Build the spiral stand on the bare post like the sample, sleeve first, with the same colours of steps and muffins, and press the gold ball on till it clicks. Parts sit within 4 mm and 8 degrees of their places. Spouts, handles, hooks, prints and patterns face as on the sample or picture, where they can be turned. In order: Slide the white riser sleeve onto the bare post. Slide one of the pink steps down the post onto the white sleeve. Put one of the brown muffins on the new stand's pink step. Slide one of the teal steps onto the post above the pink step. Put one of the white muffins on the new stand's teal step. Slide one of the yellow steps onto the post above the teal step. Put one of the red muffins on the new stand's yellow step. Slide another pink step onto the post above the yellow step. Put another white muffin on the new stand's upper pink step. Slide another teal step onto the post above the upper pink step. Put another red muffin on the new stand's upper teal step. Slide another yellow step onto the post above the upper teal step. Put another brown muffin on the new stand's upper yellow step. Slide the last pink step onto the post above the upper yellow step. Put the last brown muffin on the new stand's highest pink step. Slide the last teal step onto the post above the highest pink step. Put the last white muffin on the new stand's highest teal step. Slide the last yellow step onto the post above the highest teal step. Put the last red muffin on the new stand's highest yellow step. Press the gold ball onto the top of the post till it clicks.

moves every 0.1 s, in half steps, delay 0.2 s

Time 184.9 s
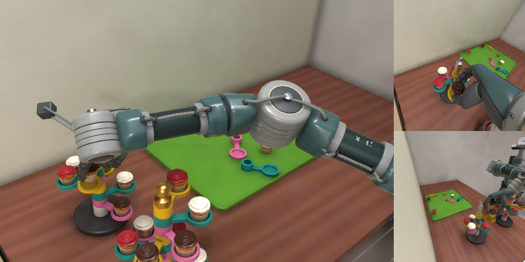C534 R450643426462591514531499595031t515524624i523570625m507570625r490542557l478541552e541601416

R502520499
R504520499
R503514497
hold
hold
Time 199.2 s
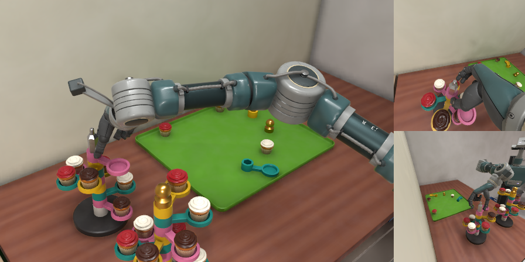C534 R454640445460591503502498600048t515515624i524578625m506578625r490540565l478539559e553601439

R591484564500508500500e574496566
R591486570500510500500e577500561
R591490575500514500500e576504554
R588496578500516500500e574512549
R584500579499520503500e567516541
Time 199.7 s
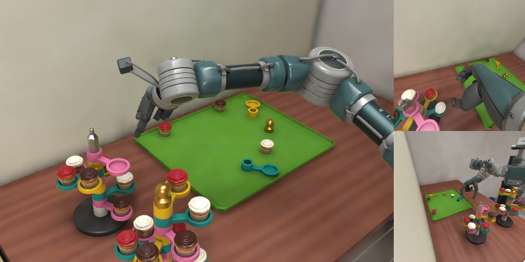C534 R476636461459591505507498600048t515515624i524578625m506578625r490540566l478539559e571600455

R579506583499524503500e562518534
R575512589501530502500
R569516591501534502500
R564524593501536502500
R558526596501538502500
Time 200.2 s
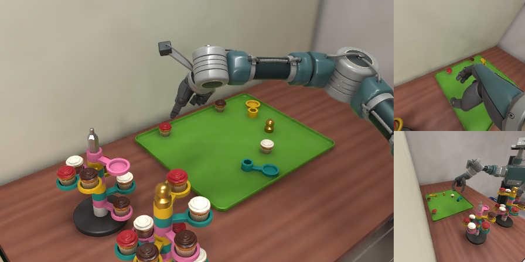C534 R497638486460590514531499595048t515515624i524578625m506578625r490540566l478539559e591605466

R556528596501540502500e518514508
R556526596501540504500e513508506
R558524596503536503500
R560524595503532503500
R564526594503526501500
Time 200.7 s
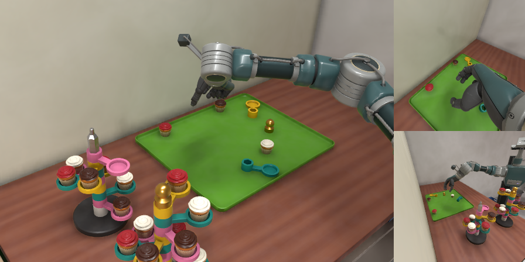C534 R510644509464589526558500581048t515515624i524578625m506578625r490540566l478539559e595608469

R565524591503520501500
R568524589503514501500
R572526588501510502500
R576528587500508500500e528512506
R575528585502506499500
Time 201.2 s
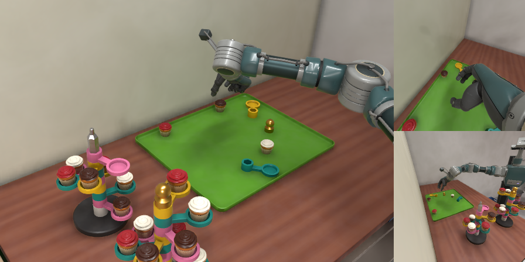C534 R528652536468589534573500568048t515515624i524578625m506578625r490540566l478539559e603614471

R574528583503504501500
R578530581
R580528581500502500500
R576524576
R567520564
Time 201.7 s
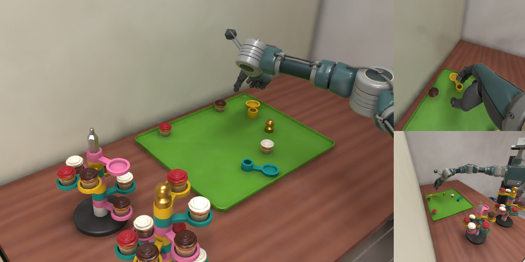C534 R545659556469588535575500566048t515515624i524578625m506578625r490540566l478539559e608617473

R555516550
R538510533
R524504519
R513500506
R506498498
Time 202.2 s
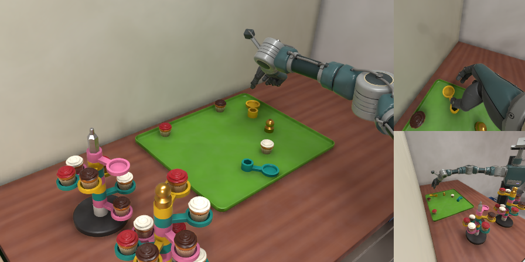C534 R559664571470589535575500566048t515515624i524578625m506578625r490540566l478539559e610620473

hold
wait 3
R502498495
R502498493
hold
hold
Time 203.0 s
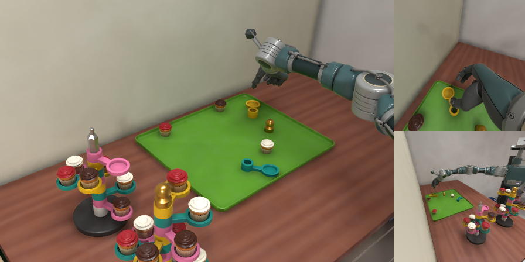C534 R560664572470589535575500566048t515515624i524578625m506578625r490540566l478539559e610620473

hold
B498498503
B492492511
R503498497 B482482524
B471472536
B463463546
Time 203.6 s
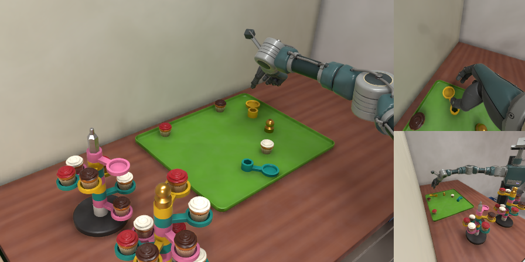C534 R557664571469589535574500567048t515515624i524578625m506578625r490540566l478539559e610620475

B459457552
B457454556
B458455557
B460458554
B465464547
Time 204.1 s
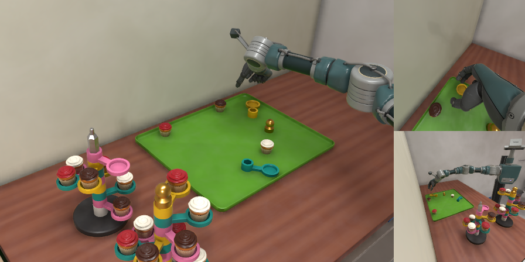C534 R542665574463589529562500579048t515515624i524578625m506578625r490540566l478539559e609620488

B472471537
B481480525
B490490513
hold
hold
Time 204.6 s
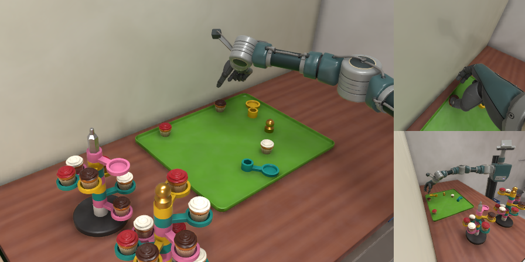C534 R528664573460589524550500586048t515515624i524578625m506578625r490540566l478539559e607620496

hold
hold
hold
hold
hold
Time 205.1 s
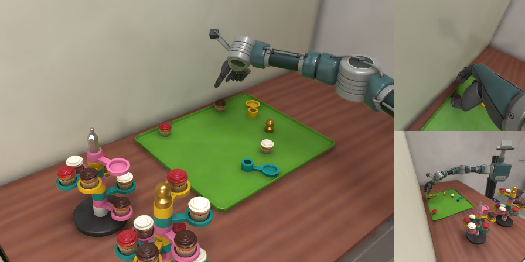C534 R527664572460589523550500587048t515515624i524578625m506578625r490540566l478539559e607620496

hold
R504506490
R505516484
R506532486
R504544492
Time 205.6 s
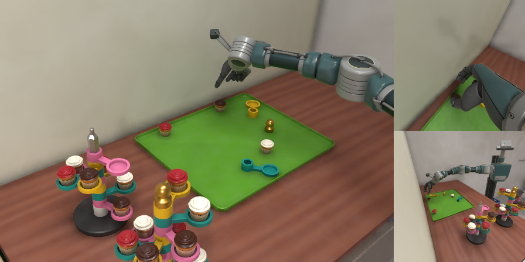C534 R528665572460589523550500587048t515515624i524578625m506578625r490540566l478539559e607620496

R502552496500498500500
R504552496
R504550498
R504548498
R504538496
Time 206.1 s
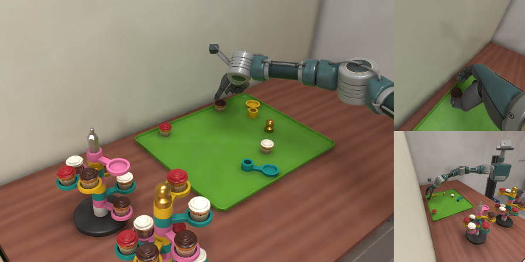C534 R528678571460589523549500587048t515515624i524578625m506578625r490540566l478539559e608624496

R504526496
R504514496
hold
hold
hold
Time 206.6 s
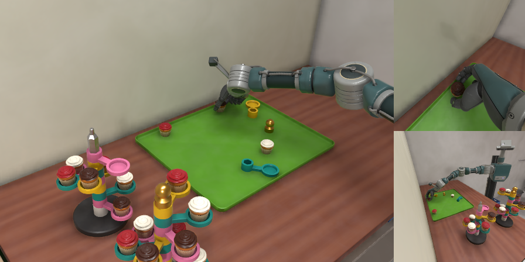C534 R528686571460589523549500587048t515515624i524578625m506578625r490540566l478539559e606625496

hold
hold
R504496498
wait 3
R502498498t500506500i500495500m500495500
R502500498500500502500t500510500i500490500m500490500
Rt500504500i499499500m500499500
Ri499500500m500500501
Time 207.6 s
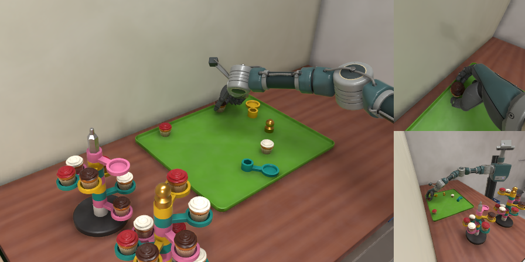C534 R528686571460589523549500587043t515518624i524576625m506575625r490540566l478539559e606626496

Rt500501500i500499500m500499500
Rt501506499i500495500m500495499r500500498l501501498
Rr500500497
Rt500507499i500496499m500496499l501500497
R504494496r500500497l500500498
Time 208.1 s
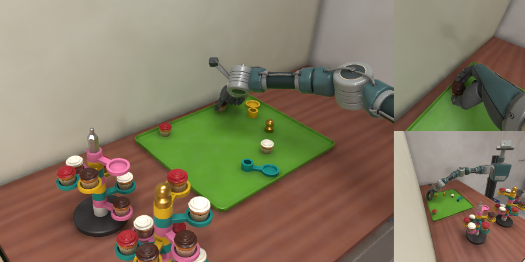C534 R528686571459588523549500587035t515522624i524572625m506571625r490540564l479540558e606626496

R504490496r500500497l500500498
R502478496l500500498
R498466490i499497500r500500497l500501498
R483454467
R468446443
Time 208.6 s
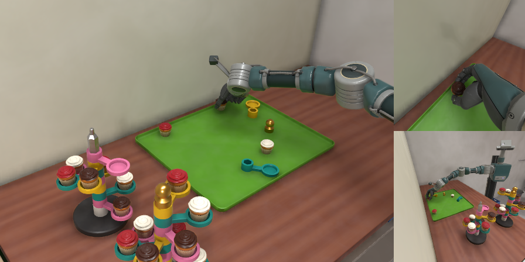C534 R528684571459588523549500587033t515522624i524571625m507571625r491540560l479540555e607625496

R455442423t501506499r499501499l500501498e482476489
R451446414500498500500e478478489
R447450408e469484485
R451458408500496500500m500497499r500501499e469484483
R449460404500494500500e469484481
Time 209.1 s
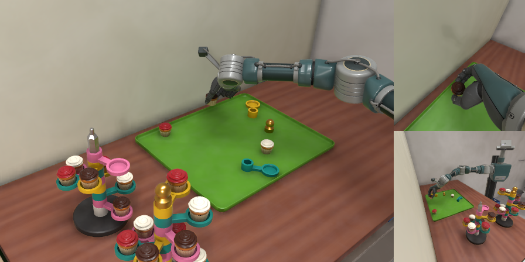C534 R517671555459588523548500587033t515523624i523571625m507571625r490541558l478541552e605621495

R453460403500494500500e467482479
R453460401500492500500e463482477
R455462403500490500500
R455462401500488500500
R457462401500488500500
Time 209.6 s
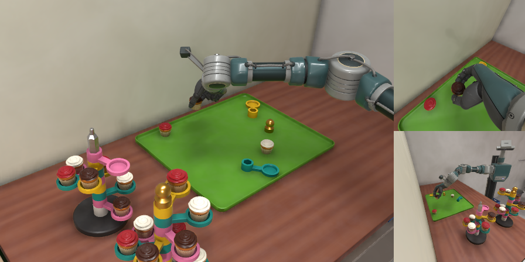C534 R504661531458588521544499590033t515523624i523570625m507570625r490542557l478541552e598616491

R459460399500486500500
R461460401500484500500
R463460399500482500500e469478471
R463460399498482500500e467476467
R463462399498482500500e467480465
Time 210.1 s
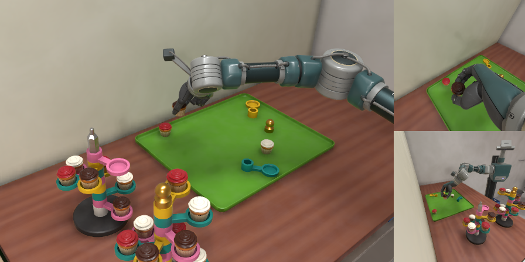C534 R493651506456588516533499595032t515523624i523570625m507570625r490542557l478541552e590612485

R463462401500482500500e465482461
R465462399500482500500e467482459
R465462399500480502500e465480457
R465464399500480502500
R463466397500480500500
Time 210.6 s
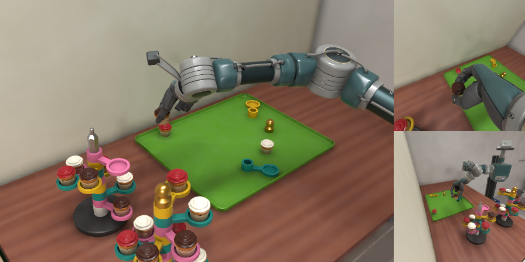C534 R482641477454588508515499599032t515523624i523570625m507570625r490542557l478541552e580605474

R463468397500480500500
R463472397500480500500
R463478397500482500500e464488433
R461484397500484502500e464492429
R463494407500486502500e468494431
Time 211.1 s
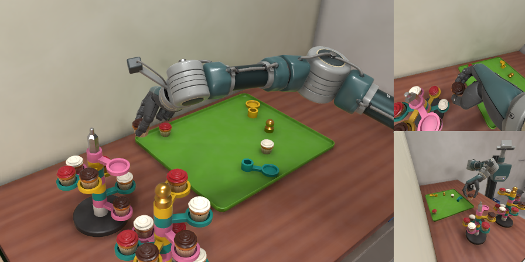C534 R473634454453588500500499600032t515523624i523570625m507570625r490542557l478541552e573602463

R469506423500488500500e472506441
R480514449500492500500e481512461
R489518470e487516476
R498512488500498502500e494508490
R502506496t499506499i500497499m499498500r500501500
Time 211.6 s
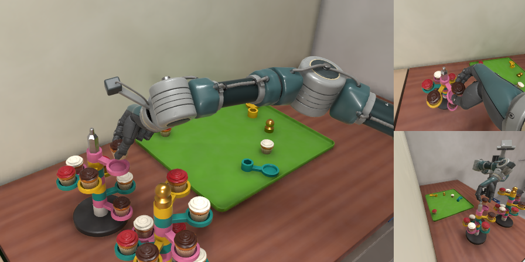C534 R465635435453588496490499599032t515523624i523570625m507570625r490542557l478541552e566602447

hold
hold
hold
hold
hold
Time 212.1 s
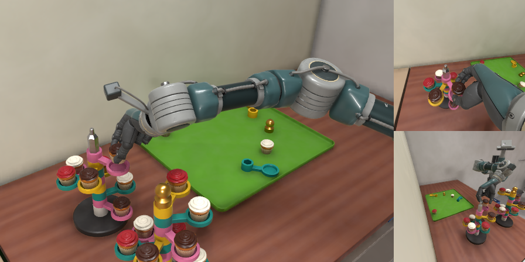C534 R464637434453588495489499599032t514523624i524570625m506570625r490542557l478541552e565602447

R502500500
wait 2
Rt502506500i500497500m500497500
hold
R504500498
R502506498500500498500t500507498i500495499m500496499
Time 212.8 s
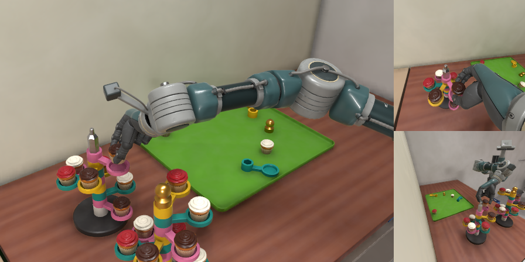C534 R464637434453588495489499599032t514523624i524570625m506570626r490542557l478541552e565602447

R500516498498500496500
R500520498
R500520498
R502510498
R504504498
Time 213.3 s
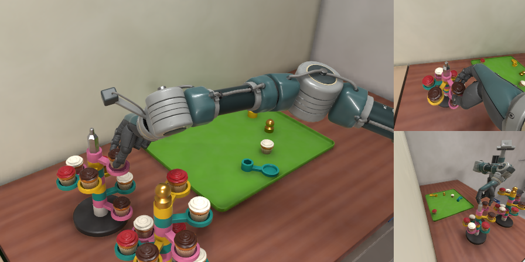C534 R464640434455589494489501599031t514524624i524570625m506570626r490542557l478541552e565604446

hold
hold
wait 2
Rt501504500i499498500m500498500
Rt500501500i500499500m500499500
Rt500499500i500501500m500501500
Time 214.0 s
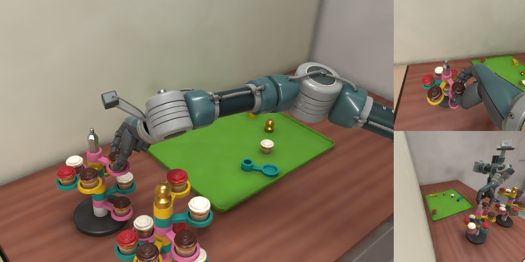C534 R464642434454589494489501599031t514524624i524569625m506570626r490542557l478541552e564605446

Rt500499500i500502500m500502500
Rt500498500i500503500m500503500
Rt500498500i500503500m500503500
Rt500492500i500508500m500510500r500500502l500499502
Rm500511499r500500504l500498503
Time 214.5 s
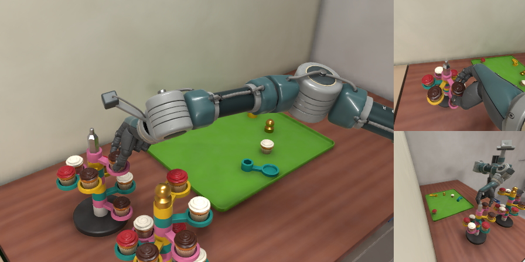C534 R464642434454589494489501599035t514522624i524572625m506571626r490542557l478541552e564605446

Rm500507499r500498506l500499502
Rt501498500m500501500l501498503
Rr500498503l501498503
Rr500500502
R502492498r500500502l500500502
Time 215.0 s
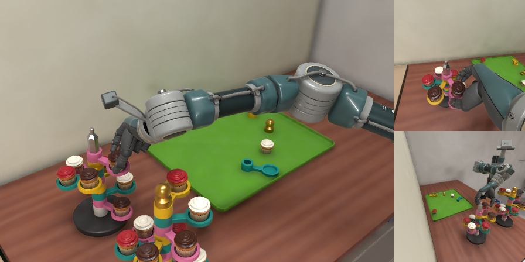C534 R464642434454589494489501599052t514514624i524579625m506582625r490541563l478540555e564605446

R504478498
R510464500
R522460501l500501501
R544468511502502500500
R577486523502506498500e534486567
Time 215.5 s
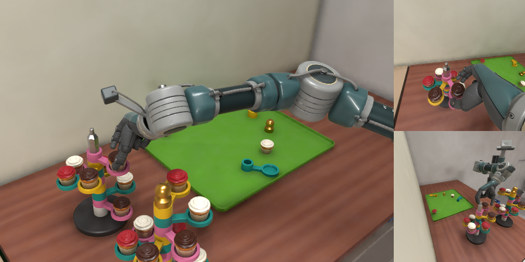C534 R464638434454589494489501599051t515514624i524579625m506581626r490540566l478538558e565603446

R595510535500506498500e543496587
R596536545500506498500l501500501e549510590
R586558549500506496500
R580568551500506496500
R578572553500506496500
